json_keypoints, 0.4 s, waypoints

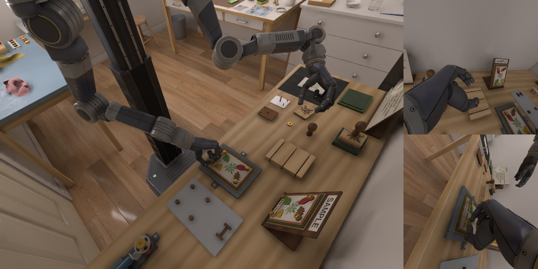R 433 -61 833, 53 -14 -84, 25 97 0, 2, tips 17 33 106, 19 58 108, 6 44 65, -10 42 57, -21 41 52. L 596 241 1000, 1 -80 -60, -100 -1 0, 40, tips 15 -20 124, 24 -74 126, 7 -75 126, -10 -40 66, -22 -39 60. Base. Camera 723 -316 1484, -50 39 -77, 71 70 -11
{"right": {"points": [368.7, -44.2, 932.9, 429.8, -71.4, 832.6, 435.3, -49.6, 832.6], "thumb": [17.5, 33.5, 106.5], "index": [18.6, 57.6, 108.3], "middle": [6.2, 44.3, 64.5], "ring": [-9.9, 42.3, 57.3], "little": [-21.4, 41.4, 51.8]}, "left": {"points": [594.3, 337.3, 1072.4, 565.7, 241.1, 1000.2, 625.6, 241.9, 1000.3], "thumb": [15.0, -19.7, 124.2], "index": [23.8, -74.4, 125.6], "middle": [6.8, -74.7, 125.8], "ring": [-9.8, -40.0, 66.3], "little": [-21.5, -38.7, 59.8]}, "base": [0.0, 0.0, 0.000]}

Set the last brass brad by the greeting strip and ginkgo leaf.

{"right": {"points": [365.0, -45.8, 927.9, 427.6, -71.5, 828.2, 432.7, -51.6, 828.4], "thumb": [17.5, 36.6, 105.5], "index": [19.3, 53.7, 106.2], "middle": [6.2, 45.2, 63.8], "ring": [-10.0, 42.2, 57.3], "little": [-21.0, 41.4, 51.9]}, "left": {"points": [594.0, 337.4, 1072.5, 565.4, 241.2, 1000.3, 625.3, 242.0, 1000.3], "thumb": [15.1, -19.6, 124.2], "index": [23.7, -74.5, 125.5], "ring": [-9.9, -39.9, 66.2], "little": [-21.2, -39.2, 59.5]}}
